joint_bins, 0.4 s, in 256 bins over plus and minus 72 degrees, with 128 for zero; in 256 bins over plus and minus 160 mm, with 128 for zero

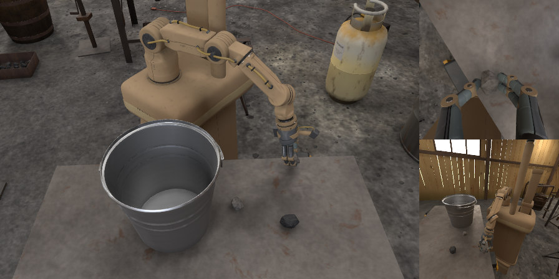R joints -98 77 46 -15 46 73, 1 492 832, 0 31 -95, 96 25 8, 24, tips 0 -20 123, 10 19 123, -10 19 124. Torso joints 476. Camera 683 772 1642, -51 -47 -71, -65 76 -4

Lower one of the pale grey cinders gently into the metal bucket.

136 94 164 128 128 122 23 128 128 128 128 128 128 128 128 128 128
